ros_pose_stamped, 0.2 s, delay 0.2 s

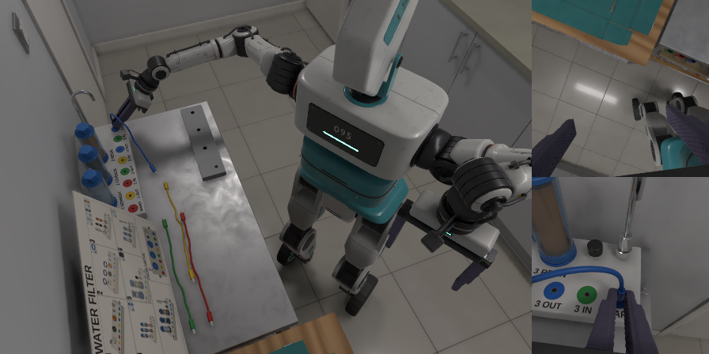R 322 -752 912, 61 -36 -71, -51 -86 -1, 11. L 325 298 1228, 0 0 -100, 0 -100 0, 128. Base. Camera 770 267 1962, -46 -36 -81, -63 78 0
right_pose: {position: {x: 0.3218, y: -0.7518, z: 0.9124}, orientation: {x: 0.890, y: -0.248, z: 0.371, w: 0.098}}
right_gripper: {position: 0.0113}
left_pose: {position: {x: 0.3247, y: 0.2976, z: 1.2281}, orientation: {x: 1.000, y: 0.000, z: 0.000, w: 0.001}}
left_gripper: {position: 0.1280}
base: {forward: 0.0000, left: 0.0000, turn_left: 0.000}

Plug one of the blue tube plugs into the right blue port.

right_pose: {position: {x: 0.3163, y: -0.7492, z: 0.8839}, orientation: {x: 0.894, y: -0.250, z: 0.361, w: 0.095}}
right_gripper: {position: 0.0003}
left_pose: {position: {x: 0.3253, y: 0.2966, z: 1.2283}, orientation: {x: 1.000, y: 0.000, z: 0.000, w: 0.000}}
